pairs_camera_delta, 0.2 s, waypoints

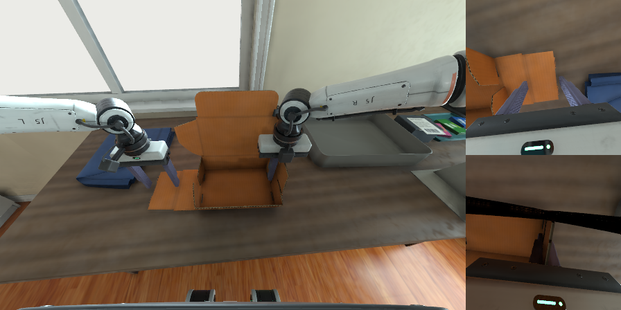R 135 70 525, 0 67 74, 100 -2 2, 6. L -235 93 518, 5 68 73, -100 6 2, 84. Base. Head 0 47. Camera 1277, 0 -68 -73

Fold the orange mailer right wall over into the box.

R: position x=+1 y=+7 z=+5 rotation rx=-1.0 ry=+0.2 rz=+0.3 grip=+1 | L: position x=+1 y=-8 z=-7 rotation rx=-0.1 ry=+0.0 rz=+0.0 | base forward=+0 left=+0 turn_left=+0.0 | head pan=-0.1 tilt=-0.2
